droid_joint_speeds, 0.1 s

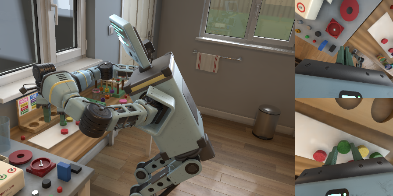R joints 123 3 -107 60 -80 76 -141, 607 -14 35, 1 0 -100, 28 -96 0, 41. L joints 144 63 -90 96 -78 109 -135, 494 389 273, 0 1 -100, 17 -99 -1, 3. Torso joints 339. Base. Camera 0 1343 832, 8 -92 -39, -99 -12 9

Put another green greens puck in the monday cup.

[0.25, 0.33, 0.09, 0.39, 0.08, 0.17, 0.21, 0.66, 0.00, -0.01, 0.00, -0.01, 0.00, 0.00, 0.00, 0.94, 0.000, 0.000, 0.000, 0.00]
